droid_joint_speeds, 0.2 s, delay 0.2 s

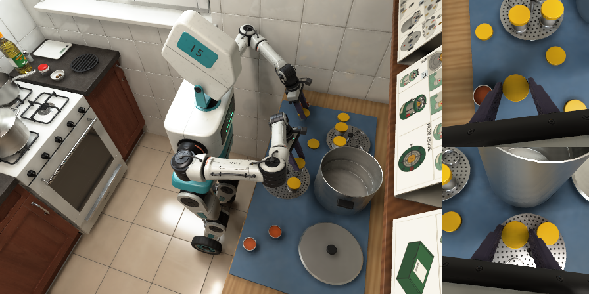R joints 99 1 -105 100 -108 85 -64, 451 34 93, 43 -11 -89, -25 -97 0, 58. L joints 98 84 -107 127 -112 64 -135, 441 347 93, 42 -3 -91, -7 -100 0, 58. Torso joints 390. Base. Camera 394 -747 1273, -22 54 -81, 96 26 -8

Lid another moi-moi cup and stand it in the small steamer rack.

[0.00, -0.01, 0.00, -0.01, 0.00, 0.00, -0.01, 0.62, 0.00, 0.00, 0.00, 0.00, 0.00, 0.00, 0.00, 0.62, 0.000, 0.000, 0.000, 0.00]
